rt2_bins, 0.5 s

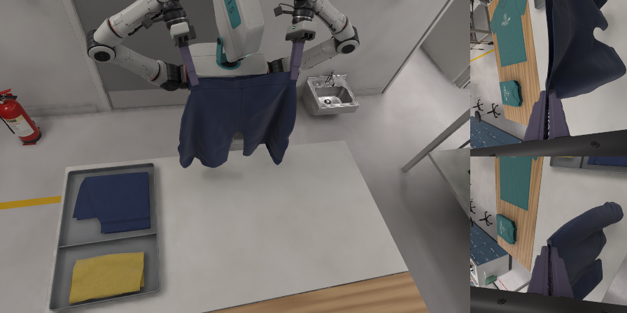R 315 -168 559, 63 22 -75, -77 -1 -64, 3. L 312 170 558, 63 -16 -76, -77 -2 -64, 3. Base. Camera 1019 -243 1194, -53 20 -83, 19 98 11

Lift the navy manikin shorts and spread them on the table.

0 128 128 128 128 128 128 255 128 128 128 128 128 128 255 128 128 128
